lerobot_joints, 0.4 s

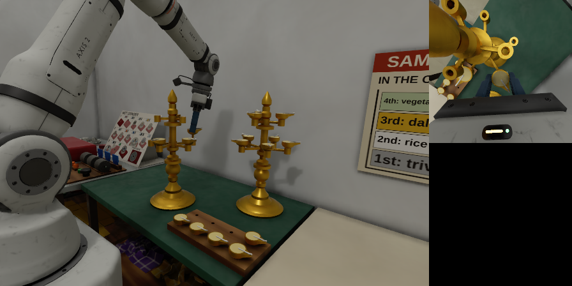R joints -8 24 92 10 70 -126, 573 110 258, -13 15 -98, 76 65 -1, 38. Torso joints 449. Camera -26 -438 369, 78 59 -20, 61 -79 3
{"j1.pos": -8.1, "j2.pos": 24.4, "j3.pos": 92.0, "j4.pos": 10.0, "j5.pos": 70.4, "j6.pos": -126.4, "grip.pos": 35, "t1.pos": 449.1}

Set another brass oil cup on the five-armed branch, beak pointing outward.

{"j1.pos": -8.0, "j2.pos": 24.5, "j3.pos": 92.4, "j4.pos": 10.2, "j5.pos": 69.8, "j6.pos": -126.6, "grip.pos": 24, "t1.pos": 449.1}
